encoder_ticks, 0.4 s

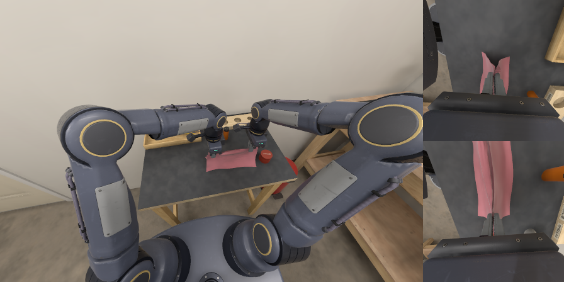R joints 4 14 3 108 -24 60 -78, 410 -264 84, 0 0 -100, 100 0 0, 3. L joints -37 44 9 87 -22 65 -33, 408 -85 85, 0 0 -100, 100 1 0, 4. Torso joints 449. Base. Head -10 50. Camera 49 -15 618, 63 -11 -77, -17 -98 0
2094,2211,2086,3276,1772,2727,1157,3,1628,2546,2148,3040,1792,2791,1669,4,449,0,0,2048,1935,2617

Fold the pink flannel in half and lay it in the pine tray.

2015,2210,2127,3213,1769,2789,1242,4,1668,2460,2142,3041,1777,2838,1607,5,449,0,0,2048,1936,2617
